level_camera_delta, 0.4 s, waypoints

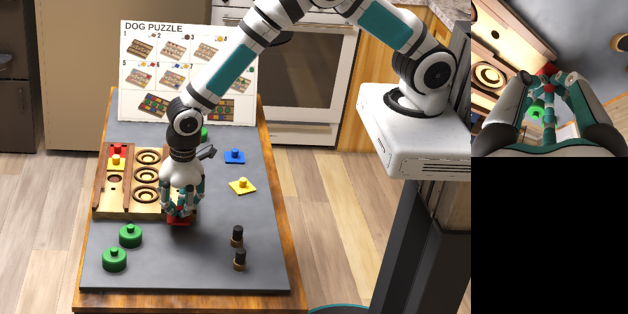R -45 954 1240, 0 100 1, -12 1 -99, 15, tips 0 -16 146, 14 -5 146, 9 12 146, -9 13 146, -15 -5 146. Base. Camera 1033, 5 54 84, 100 -9 0

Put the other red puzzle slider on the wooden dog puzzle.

R488504651500500500485t500515492i480507487m486481486r513483487l522507486 B500500500
